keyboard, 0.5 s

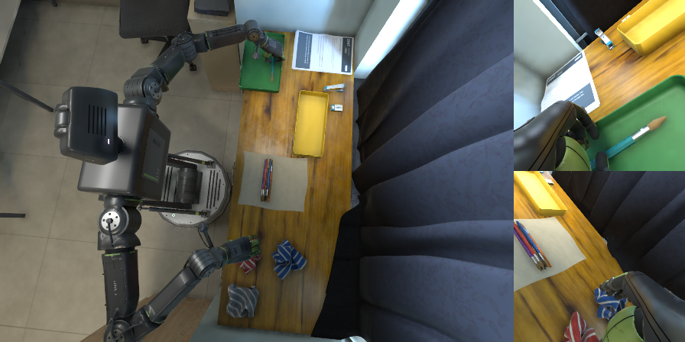R -62 970 -73, -1 100 0, 96 1 27, 96, tips 15 -12 123, 21 106 124, 4 106 125, -13 107 122, -28 104 102. L 80 1142 781, -1 100 1, -100 -1 2, 8, tips 17 -30 106, 18 -63 107, 6 -43 73, -10 -40 65, -21 -39 59. Base. Camera 1922, 0 98 20, 100 0 0

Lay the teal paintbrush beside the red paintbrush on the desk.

L> a6 f16 w1 z2
